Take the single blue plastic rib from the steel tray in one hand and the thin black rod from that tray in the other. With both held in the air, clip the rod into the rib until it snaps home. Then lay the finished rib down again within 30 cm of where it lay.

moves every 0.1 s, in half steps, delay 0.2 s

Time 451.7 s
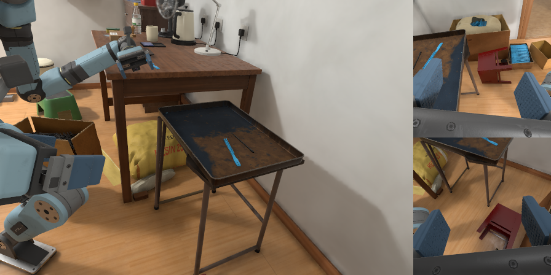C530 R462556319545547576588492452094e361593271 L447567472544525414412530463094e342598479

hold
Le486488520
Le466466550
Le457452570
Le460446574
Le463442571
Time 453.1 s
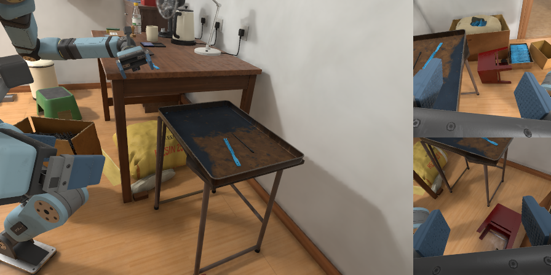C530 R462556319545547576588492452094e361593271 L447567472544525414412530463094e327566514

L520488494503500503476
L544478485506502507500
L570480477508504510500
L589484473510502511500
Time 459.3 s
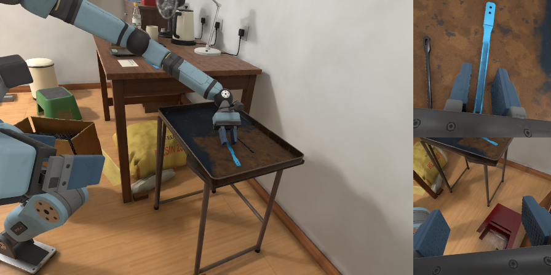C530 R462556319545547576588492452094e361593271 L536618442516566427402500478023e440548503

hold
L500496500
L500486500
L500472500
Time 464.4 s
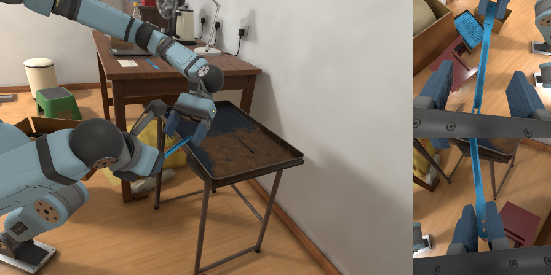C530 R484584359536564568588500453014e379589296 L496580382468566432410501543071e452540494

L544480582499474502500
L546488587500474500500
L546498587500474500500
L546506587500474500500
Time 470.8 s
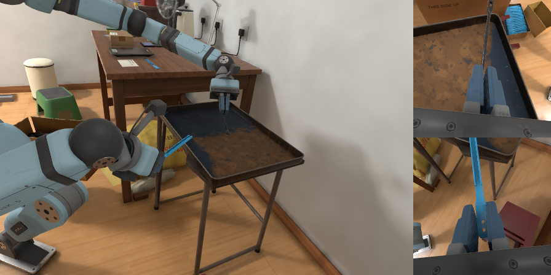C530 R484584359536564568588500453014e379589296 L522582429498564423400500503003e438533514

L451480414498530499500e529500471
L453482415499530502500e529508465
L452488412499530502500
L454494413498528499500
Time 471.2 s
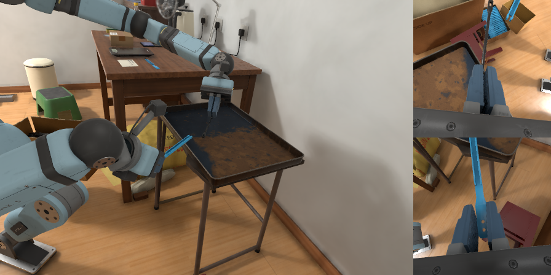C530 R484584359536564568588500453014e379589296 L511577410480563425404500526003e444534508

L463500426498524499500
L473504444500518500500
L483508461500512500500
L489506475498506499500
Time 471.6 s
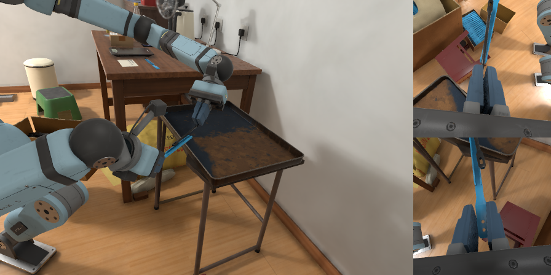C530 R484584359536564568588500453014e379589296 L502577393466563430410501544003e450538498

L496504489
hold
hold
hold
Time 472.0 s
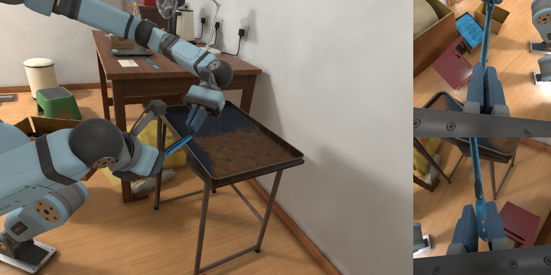C530 R484584359536564568588500453014e379589296 L501578390465562430411502546003e450539496

L500506500
L501510498
L501510498
L500506500
L497504501
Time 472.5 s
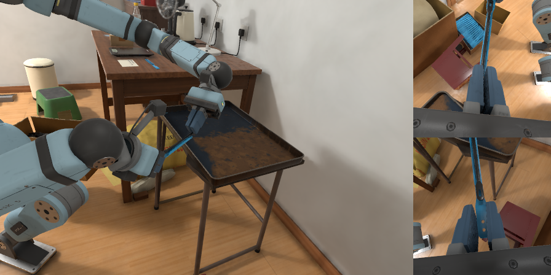C530 R484584359536564568588500453014e379589296 L501580390465562430411501546003e450540496

L495504502
L497504501502502501500
L503502499504502500500
L503500497505500498500
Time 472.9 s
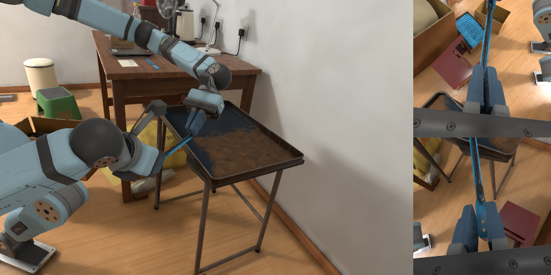C530 R484585359535565567588500453014e379589296 L500581390465562430411501546003e450540496

L501502498506498496500
hold
hold
L500502500500500500529
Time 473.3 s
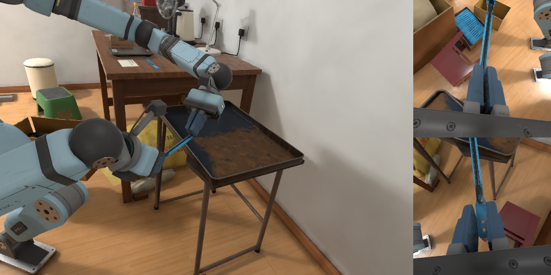C530 R484584359536565567588500453014e379589296 L501581390466566433411501546003e451540495

hold
hold
L500500500
L498500499499500497500
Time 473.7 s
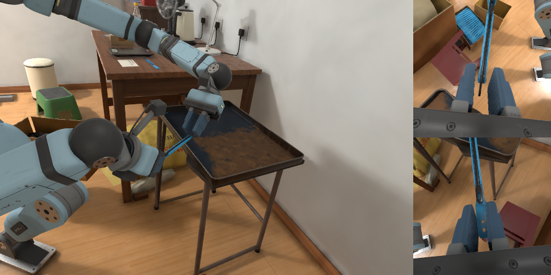C530 R484584359536564568588500453014e379589296 L501581390466566433411501546032e451540495

R500500500502500505500 L497500497497500492500
R500500500506500511500 L495502496493500486500
R500500500510500518500 L494504493489500480500e488500517
R500500500511500520500 L493506490486500474500e485502519
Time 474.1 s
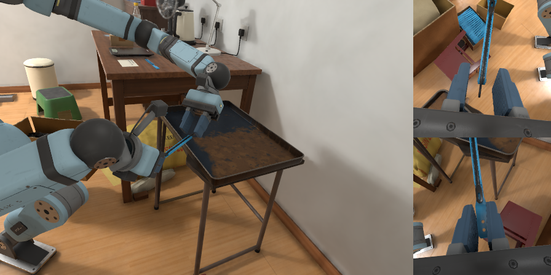C530 R484584359532564570588507453014e380589296 L500582389471565430412510546032e450540497

R500498500512500521500 L493506490484500473500
R500500500512500523500 L493508490484500473500
R500500500512500523500 L494506489485500471500
R500500500512500523500 L494506489485500471500
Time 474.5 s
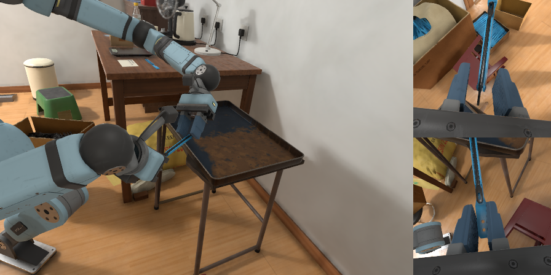C530 R484584359521562576585526455014e382587299 L499583387484561423417534544032e446542501

R500500500512500523500 L496506489485500471500
R500500500512500523500 L497506488486500472500
R500500500512500523500e514490504 L497504488486502472500
R500500500512500523500 L498504486485502471500
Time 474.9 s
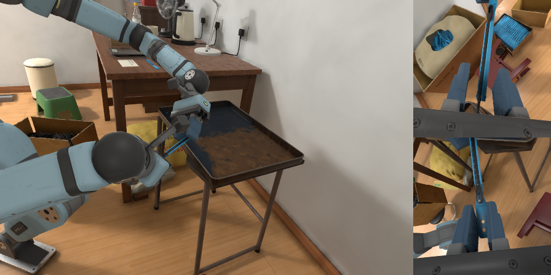C530 R484584359512558580580543458014e384585301 L498584384496556417425553540032e442545503

R501500498512500523500 L498506486484500473500
R500500500512500521500 L499504488486500474500
R500500500510500518500 L500502491488500479500
R500500500506500511500 L499502493491500487500
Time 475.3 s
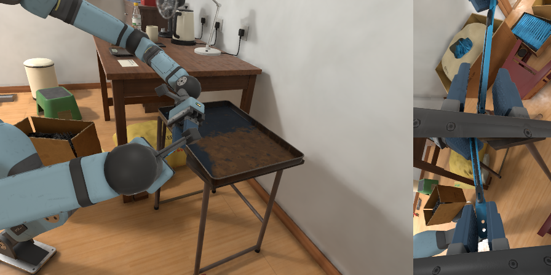C530 R484584359502552586571560462014e387583302 L497585381506545411439572533032e438550504

L500502496496500494500
hold
R500498500
hold
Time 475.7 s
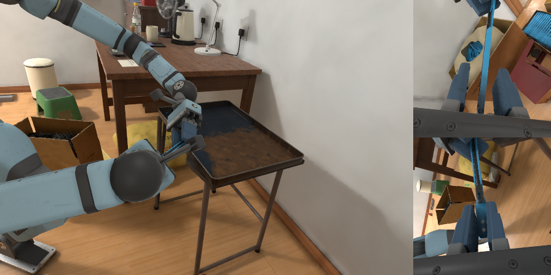C530 R484584359499549587568564464014e388583303 L497585380508541409444577530032e437553504

L500500500500500500468
hold
hold
hold
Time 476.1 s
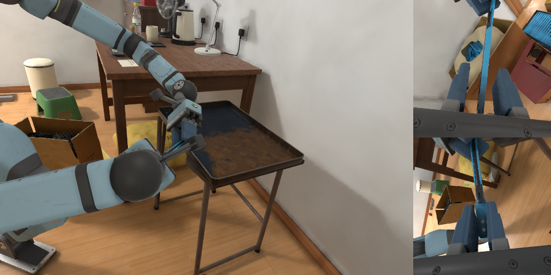C530 R484584359499549587568564464014e388583303 L497585380508541409444577530022e437553504

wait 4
R500500500500500500514
hold
hold
hold
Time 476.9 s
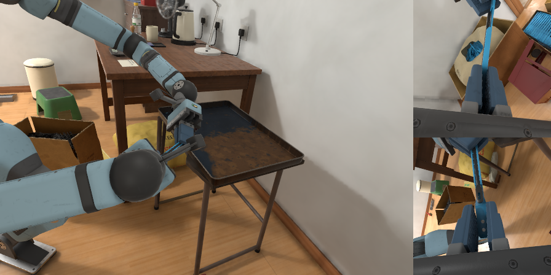C530 R484584359500549587568564464027e388583303 L497585380508541409444577530006e437553504

R507498508
R519492522497498501500
R526488530
R526488530497498501500
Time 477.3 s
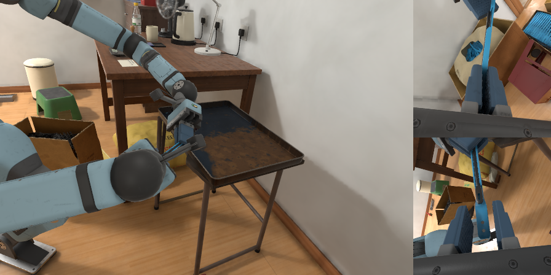C530 R485584360499549587568564464028e390581304 L497585380508541409444577530006e437553504

R522490523
R515492516498500499500
R507496508498500499500
hold
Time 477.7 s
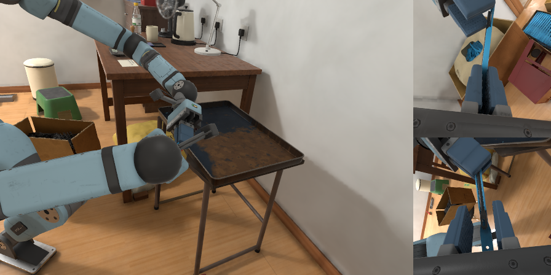C530 R491581366498551586568564464028e395576308 L497585380508541409444577530006e437553504

hold
hold
R500500500500500500472
hold
hold
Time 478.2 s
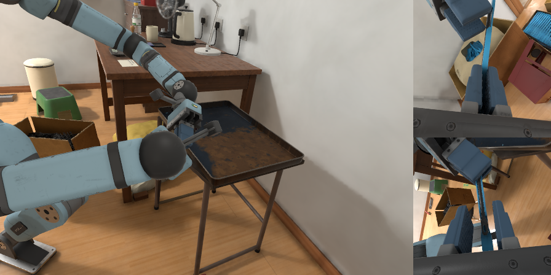C530 R491581366498552586568563464028e396575308 L497585380508541409444577530006e437553504

hold
hold
hold
R497502501
R495506502
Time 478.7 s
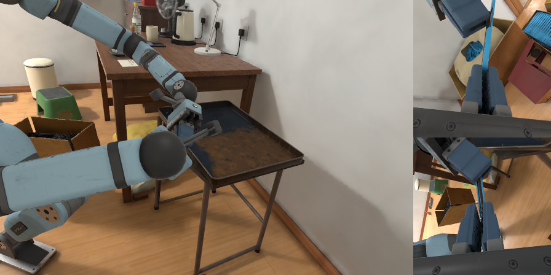C530 R491581366498552586568563464007e396575308 L497585380508541409444577530006e437553504

R492510503
R491514505
R490514507
R490514507
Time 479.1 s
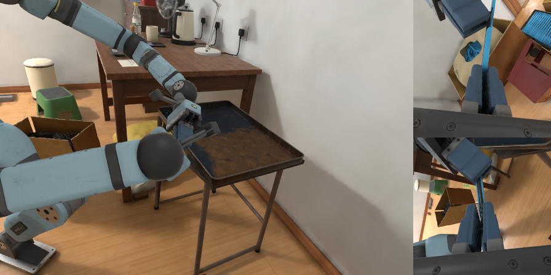C530 R490582367498551586568563464007e394577308 L497586381507543410445577532006e437553504

R491514505
hold
R497506503
R502498501
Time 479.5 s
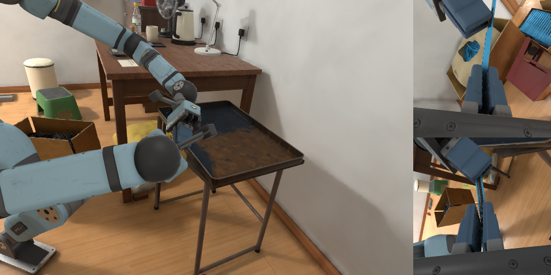C530 R489583367498551586568563464007e393578308 L496587381506544410445577534006e437552504

R508492497
R511488496
R508490497
R503494497
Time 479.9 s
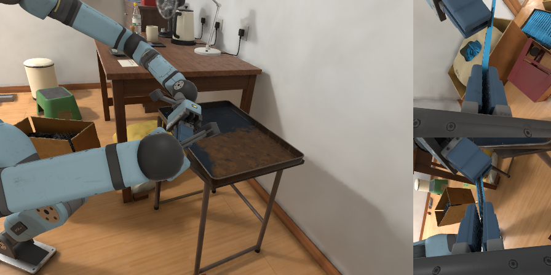C530 R491581367497552586568563464007e395576308 L497585380508542410444577531006e437553504

hold
hold
hold
L499502502501502498526
hold
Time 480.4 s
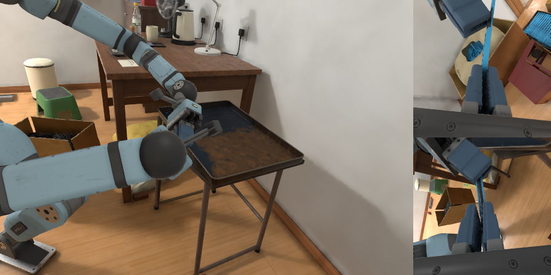C530 R491581366497552586568564464007e396575308 L497585380509541409444577529006e437553504

hold
L500498500502500501500
R500500500499500497500 L500498500503500503500
R499500502495500491500 L497498501505500509500e513482501
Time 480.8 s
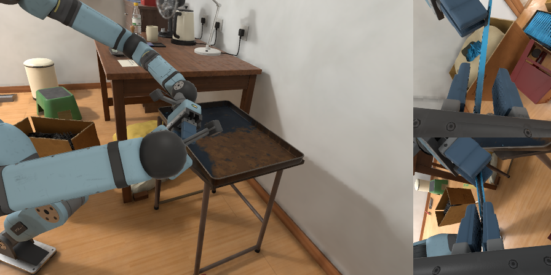C530 R491581366498552586568563464007e396575308 L497586381509541409444577530032e437553504

R497500501493500486500 L497498501510500518500
R497498501491500481500 L497496503513500524500
R497498501488500477500 L497496503516498527500
R498498504488500477500 L498494504515498529500
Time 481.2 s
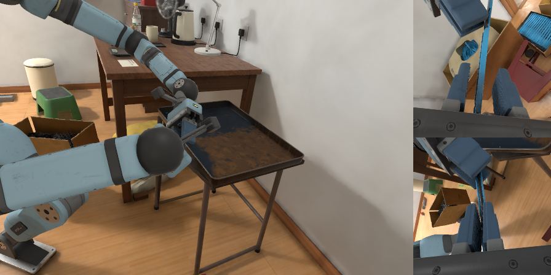C530 R491581366503556583574554461007e394577307 L497585381503548412435568535032e440548504

R497498501488500477500 L498494504515500529500
R497500501488500477500 L497494501515500529500
R497500501488500477500 L498494499516500527500
R497498503488500479500e490508482 L500494500516500527500
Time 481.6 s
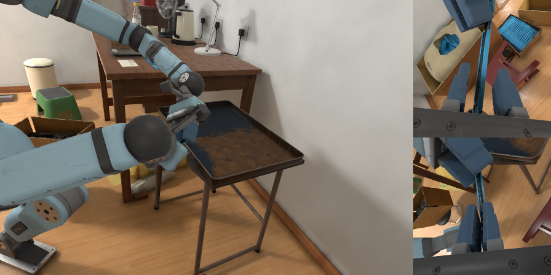C530 R490580367514562577582536456007e391580305 L496584381492558419422547541032e444544501

R497498501488500479500 L500492500515500529500
R498500499488500477500 L502492501516500527500
R497500501488500477500 L502494501516500527500
R497500503488500477500 L503494499514500528500
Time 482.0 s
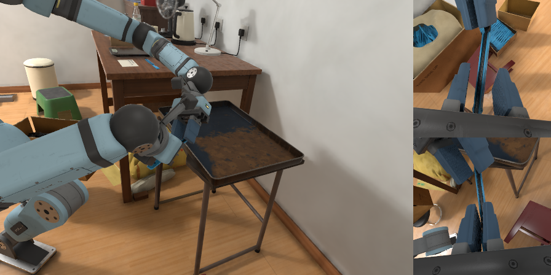C530 R490580367523565572587520454007e389582301 L496582382481564426415527545032e449541497

R497500501489500480500 L503494499513500524500
R499500502493500486500 L503496499510500516500
R499498502497500492500 L501498498505500509500e512490488
hold
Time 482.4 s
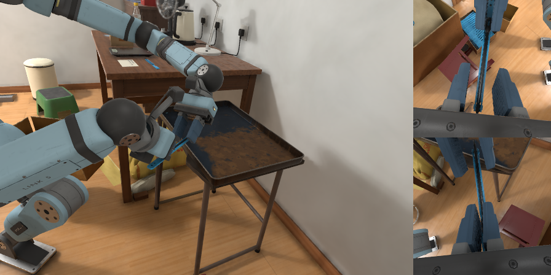C530 R489580367534567566588501453007e387583300 L497581381468567433412505547032e453540493

hold
L499500502500500500500
hold
R500500500498500499500 L500500500
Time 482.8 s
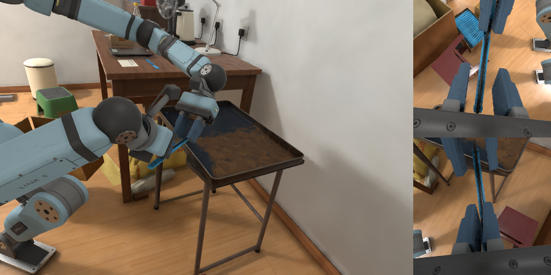C530 R489580367536566566588499453007e386584300 L497581381466567434412502547032e453539492

L500500500500500500468
hold
hold
hold
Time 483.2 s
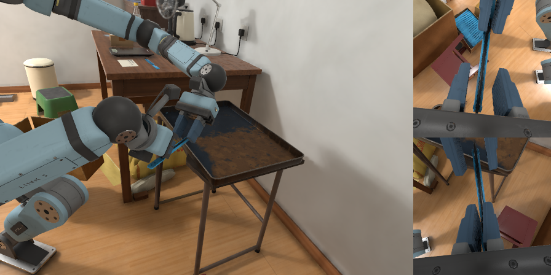C530 R489580367536567565588499453007e386584300 L497581381466567434412502547030e453539492

hold
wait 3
R501500498500500500538
hold
hold
